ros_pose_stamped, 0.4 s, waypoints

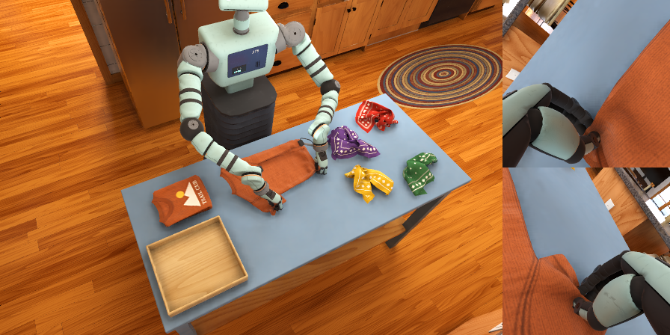R 630 -128 851, 3 3 -100, 80 60 4, 1, tips 14 37 100, 17 50 103, 4 51 103. L 552 140 851, -12 0 -99, -99 0 12, 2, tips 13 -35 101, 17 -49 103, 3 -51 103. Base. Camera 1171 -533 2098, -50 27 -82, 44 90 3
right_pose: {position: {x: 0.6295, y: -0.1277, z: 0.8510}, orientation: {x: 0.446, y: 0.895, z: 0.019, w: 0.009}}
right_gripper: {position: 0.0009}
right_thumb: {thumb_x: 0.0139, thumb_y: 0.0369, thumb_z: 0.1003}
right_index: {index_x: 0.0168, index_y: 0.0497, index_z: 0.1032}
right_middle: {middle_x: 0.0036, middle_y: 0.0511, middle_z: 0.1031}
left_pose: {position: {x: 0.5521, y: 0.1395, z: 0.8513}, orientation: {x: 0.704, y: -0.707, z: -0.042, w: 0.040}}
left_gripper: {position: 0.0017}
left_thumb: {thumb_x: 0.0132, thumb_y: -0.0354, thumb_z: 0.1010}
left_index: {index_x: 0.0167, index_y: -0.0489, index_z: 0.1031}
left_middle: {middle_x: 0.0034, middle_y: -0.0505, middle_z: 0.1028}
base: {forward: 0.0000, left: 0.0000, turn_left: 0.000}

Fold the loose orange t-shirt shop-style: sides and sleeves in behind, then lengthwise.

right_pose: {position: {x: 0.6258, y: -0.1313, z: 0.8465}, orientation: {x: 0.446, y: 0.895, z: 0.017, w: 0.007}}
right_gripper: {position: 0.0000}
right_thumb: {thumb_x: 0.0160, thumb_y: 0.0521, thumb_z: 0.0935}
right_index: {index_x: 0.0171, index_y: 0.0365, index_z: 0.0984}
right_middle: {middle_x: 0.0036, middle_y: 0.0444, middle_z: 0.1011}
left_pose: {position: {x: 0.5483, y: 0.1397, z: 0.8487}, orientation: {x: 0.704, y: -0.707, z: -0.043, w: 0.041}}
left_gripper: {position: 0.0000}
left_thumb: {thumb_x: 0.0154, thumb_y: -0.0525, thumb_z: 0.0932}
left_index: {index_x: 0.0172, index_y: -0.0340, index_z: 0.0975}
left_middle: {middle_x: 0.0043, middle_y: -0.0441, middle_z: 0.1012}
